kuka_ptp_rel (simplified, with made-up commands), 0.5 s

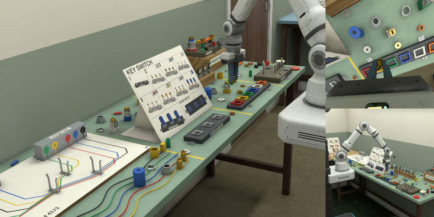R joints 23 33 110 0 37 -7, 524 -194 104, -1 0 -100, -26 -97 0, 16. Torso joints 518. Base. Camera -341 1507 683, 56 -75 -35, -81 -58 -6

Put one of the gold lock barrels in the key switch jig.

PTP_REL {A1 -15.06, A2 -6.28, A3 12.54, A4 0.58, A5 -6.26, A6 34.25}
GRIP(9.3)
